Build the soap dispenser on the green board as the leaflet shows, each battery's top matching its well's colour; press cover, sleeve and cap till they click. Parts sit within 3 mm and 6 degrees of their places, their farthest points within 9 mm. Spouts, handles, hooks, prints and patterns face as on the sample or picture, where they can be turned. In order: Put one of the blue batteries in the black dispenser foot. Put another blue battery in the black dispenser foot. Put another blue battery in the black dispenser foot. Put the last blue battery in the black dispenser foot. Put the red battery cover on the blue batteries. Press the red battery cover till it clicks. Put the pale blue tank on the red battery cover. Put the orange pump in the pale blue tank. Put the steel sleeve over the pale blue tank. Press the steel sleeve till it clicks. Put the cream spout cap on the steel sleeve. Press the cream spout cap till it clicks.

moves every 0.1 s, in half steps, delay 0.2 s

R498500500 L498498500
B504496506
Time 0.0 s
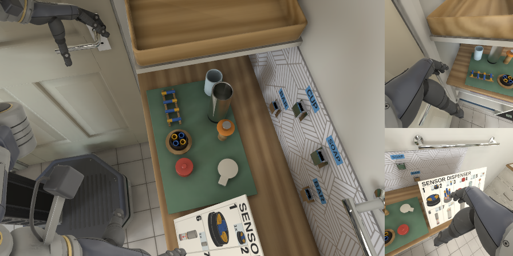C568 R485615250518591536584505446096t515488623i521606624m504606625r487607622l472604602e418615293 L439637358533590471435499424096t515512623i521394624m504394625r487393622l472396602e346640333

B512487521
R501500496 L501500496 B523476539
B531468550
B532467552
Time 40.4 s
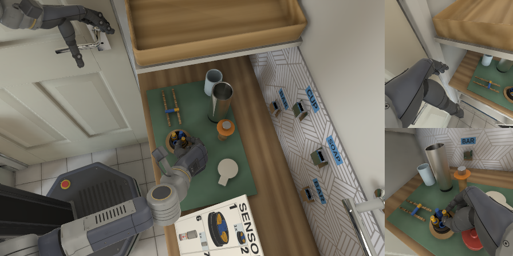C568 R499685313471569566593503537003t516535624i516561625m507544568r490541561l478540555e419645237 L444637359538590478450499413096t515512623i521394624m504394625r487393622l472396602e358640317

R498472499
R497456501499498497500t500499500i499500500m500500502r500500502l500500502
R492452510492488482500i499501500m500499503
R483456523482474463500t500501500m500499504r500500502
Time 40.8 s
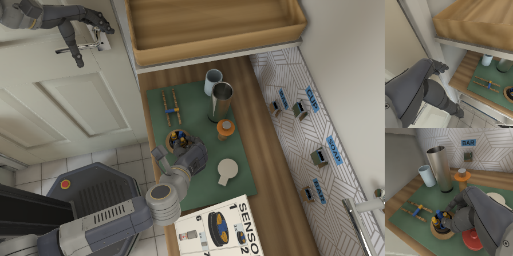C568 R499682313471569566593503537007t515531625i516561625m507544568r490541561l478540555e419645237 L444637359538590478450499413096t515512623i521394624m504394625r487393622l472396602e358640317

R475466533475464452500r500500502l500500502
R472476539475462448500m499500502r500500502
R471488542474460445500m499501502
R468496544474460445500r500499501l501499501
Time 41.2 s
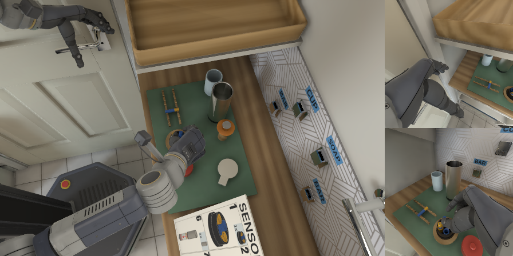C568 R496674317479582553584488553007t515531625i515562625m507543572r490541564l478540557e419645237 L444637359538590478450499413096t515512623i521394624m504394625r487393622l472396602e358640317

R468502544474460445500r500499501
R468510546474460445500
R468518544474462445500
R469526542476462446500
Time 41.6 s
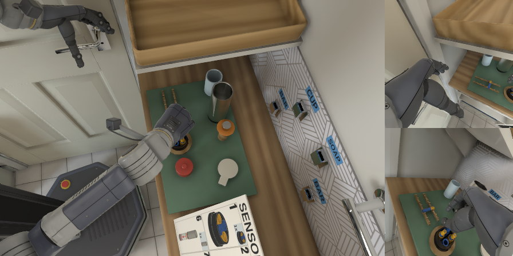C568 R491673325500594534558473577007t515531625i515562625m506544574r490540565l478540559e419645238 L444637359538590478450499413096t515512623i521394624m504394625r487393622l472396602e358640317

R472530539476460446500
R476534536476460446500
R481534527477464448500
R484530520478466451500
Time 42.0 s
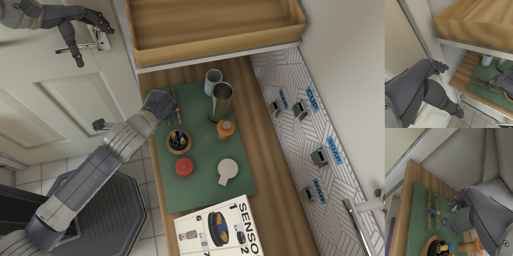C568 R486678335537591518515475596007t515531625i515562625m506544574r490540566l479539559e420645238 L444637359538590478450499413096t515512623i521394624m504394625r487393622l472396602e358640317

R489522511483472461500
R494512504490482475500
R498506499496492488500
hold
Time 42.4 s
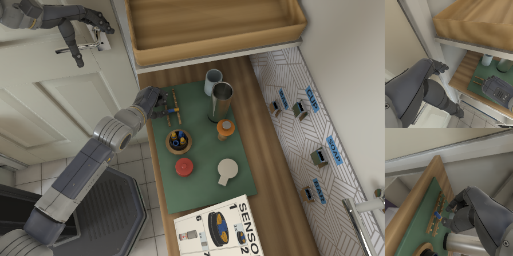C568 R483684340563576517483492598007t515531625i515562625m506544574r490540566l479539559e420645239 L444637359538590478450499413096t515512623i521394624m504394625r487393622l472396602e358640317

hold
R501504498
R504510500
R508516501
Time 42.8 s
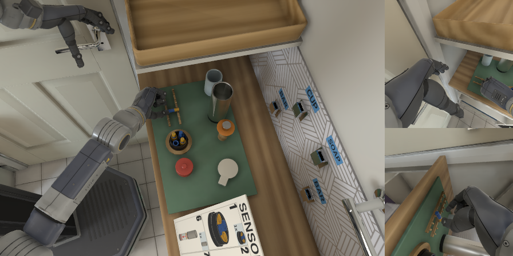C568 R484685340566573518479495598007t515531625i515562625m506544574r490540566l479539559e420645238 L444637359538590478450499413096t515512623i521394624m504394625r487393622l472396602e358640317

R509520499
R507520498
R506514500
R504510501
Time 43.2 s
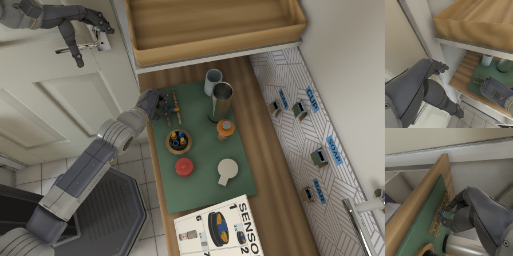C568 R485689340566573518480494598007t515531625i515562625m506544574r490540566l479539559e421645239 L444637359538590478450499413096t515512623i521394624m504394625r487393622l472396602e358640317

hold
R501500498
hold
hold
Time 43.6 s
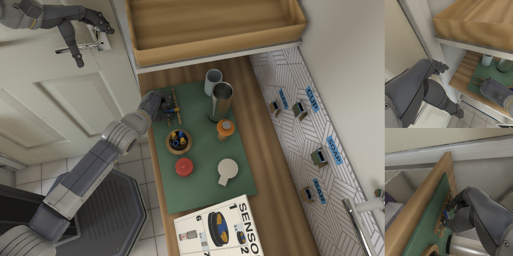C568 R486691341566573518480494598007t515531625i515562625m506544574r490540566l479539559e421645240 L444637359538590478450499413096t515512623i521394624m504394625r487393622l472396602e358640317

hold
Rt500506500i500495500
hold
Rt500506500i500495500
Rt501502500i501494500
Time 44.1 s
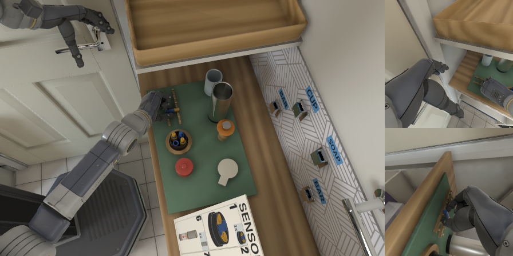C568 R487691341566573518480494598003t515534625i515560626m506544574r490540566l479539559e421645240 L444637359538590478450499413096t515512623i521394624m504394625r487393622l472396602e358640317

R498500499t501505498i501495498m500500499
Rt501506498m500500497r500501498l500500498
R498498499498500499500r500500497
R499494497m500500497r500500497l500500497
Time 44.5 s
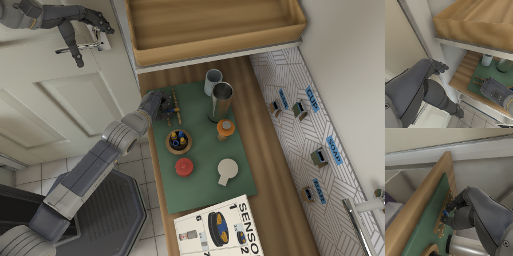C568 R487691341566573518480494598000t515536625i516557626m506544574r490540566l479539559e422645240 L444637359538590478450499413096t515512623i521394624m504394625r487393622l472396602e358640317

R497482497506504502500m500500497r500500497
R497470492512512507500
R496464488519522512500
R494466483528530517500r500501499l500501499
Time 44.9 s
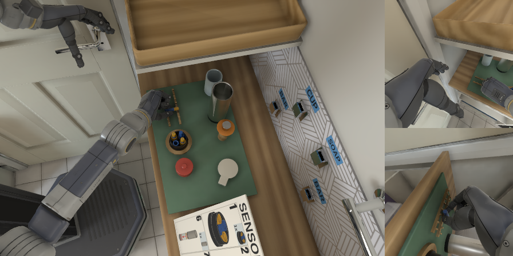C568 R487690341566573518481493598000t515536625i516558625m506544570r490540562l479539556e421645240 L444637359538590478450499413096t515512623i521394624m504394625r487393622l472396602e358640317

R495468479533536519500
R497472475533538519500
R495474474533538519500
R495474473535538520500
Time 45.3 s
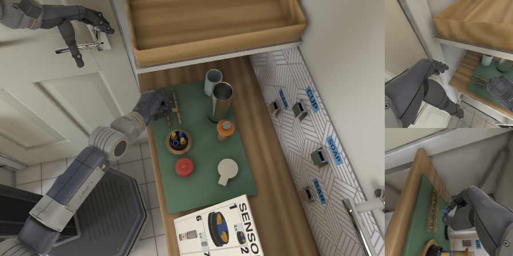C568 R485682337560577519508471595000t515536625i516558625m506544569r490541561l478540555e418645234 L444637359538590478450499413096t515512623i521394624m504394625r487393622l472396602e358640317

R496472471536540522500
R497472469538540523500
R499472463542544525500
R500474460545548528500
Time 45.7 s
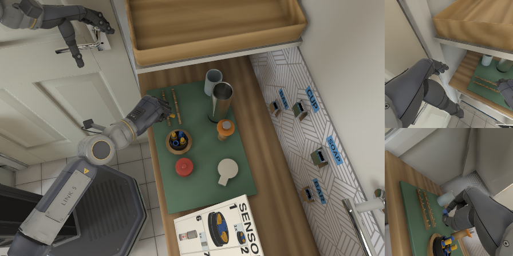C568 R484676331554581523540451578000t515536625i516558625m506544569r490541561l478540555e416645227 L444637359538590478450499413096t515512623i521394624m504394625r487393622l472396602e358640317

R502476456544548530500e505498474
R504480456544548530500
R505488459546548530500
R509494460546548532500
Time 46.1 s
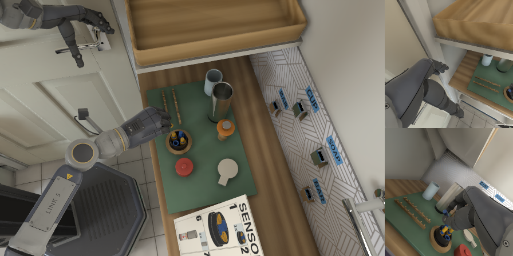C568 R485671322546582533572443540000t515536625i516558625m506544569r490541561l478540555e416644221 L444637359538590478450499413096t515512623i521394624m504394625r487393622l472396602e358640317

R511502466544548532500
R514506469544548532500
R514512475544548530500
R513518482544548530500
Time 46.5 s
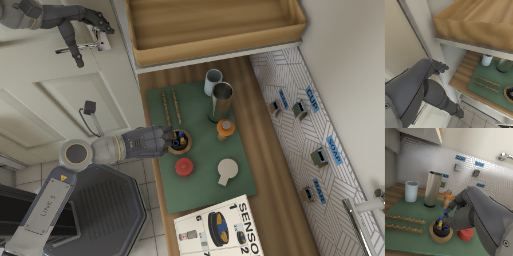C568 R487670315541579545590458492000t515536625i516558625m506544569r490541561l478540555e416644219 L444637359538590478450499413096t515512623i521394624m504394625r487393622l472396602e358640317

R515524489542546529500
R515526495539542528500
R511518498529532520500
R505510498517520511500
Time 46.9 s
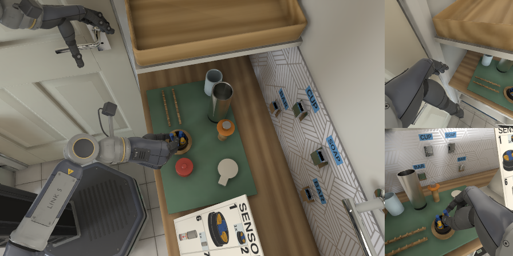C568 R490674312542573554587484454000t515536625i516558625m506544569r490541561l478540555e416645223 L444637359538590478450499413096t515512623i521394624m504394625r487393622l472396602e358640317

R501504498507510505500
hold
hold
R498506499501498503500
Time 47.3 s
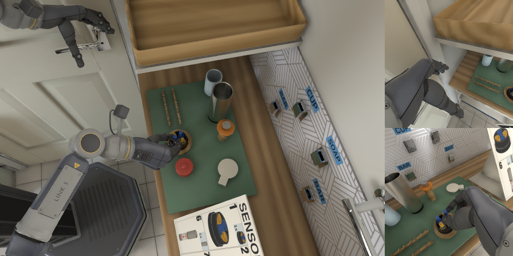C568 R492677312545569558579501438000t515536625i516558625m506544569r490541561l478540555e417645227 L444637359538590478450499413096t515512623i521394624m504394625r487393622l472396602e358640317

R497512501505500504500
R498518499503500503500
R498522499
R498524499
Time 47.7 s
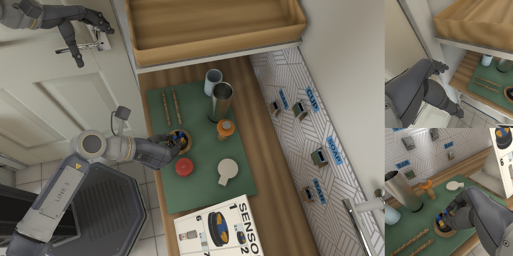C568 R492679312543568559579503438000t515536625i516558625m506544569r490541561l478540555e417645227 L444637359538590478450499413096t515512623i521394624m504394625r487393622l472396602e358640317

R498524499
R498518499
R498512499
hold
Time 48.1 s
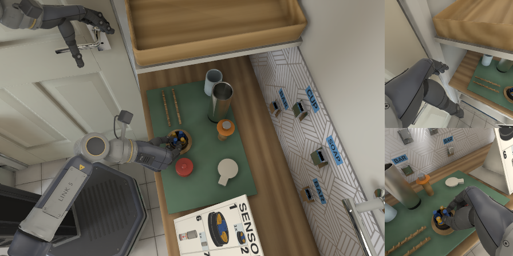C568 R492684312543569559579504439000t515536625i516558625m506544569r490541561l478540555e417645228 L444637359538590478450499413096t515512623i521394624m504394625r487393622l472396602e358640317

hold
hold
Rt500503499i500498499
Rt500501500i500499500
Rt500498500i500501500
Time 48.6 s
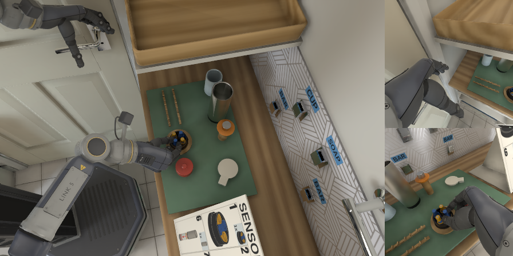C568 R492685312543569559579504439000t515537625i516558625m506544569r490541561l478540555e417645228 L444637359538590478450499413096t515512623i521394624m504394625r487393622l472396602e358640317

Rt500497500i500503500
Rt500496500i499504500
hold
Ri500501500
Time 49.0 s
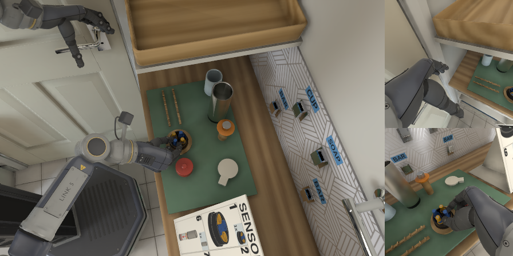C568 R492685312543569559579504439003t515534625i516560625m506544569r490541561l478540555e417645228 L444637359538590478450499413096t515512623i521394624m504394625r487393622l472396602e358640317

hold
R498498499
R498492499t500498500
R498480499
